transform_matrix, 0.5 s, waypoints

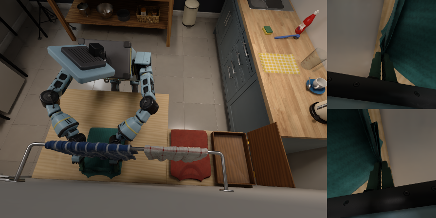R 778 -97 48, 71 1 -71, 71 1 71, 4. L 777 129 49, 71 1 -71, -71 0 -71, 5. Base. Camera 815 402 1131, -42 1 -91, -5 100 4
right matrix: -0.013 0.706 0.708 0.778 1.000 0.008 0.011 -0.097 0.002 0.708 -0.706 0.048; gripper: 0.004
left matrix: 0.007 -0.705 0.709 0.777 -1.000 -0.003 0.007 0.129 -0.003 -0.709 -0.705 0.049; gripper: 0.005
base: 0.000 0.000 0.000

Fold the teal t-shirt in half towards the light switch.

right matrix: -0.013 0.707 0.707 0.778 1.000 0.008 0.011 -0.098 0.002 0.708 -0.707 0.048; gripper: 0.000
left gripper: 0.006
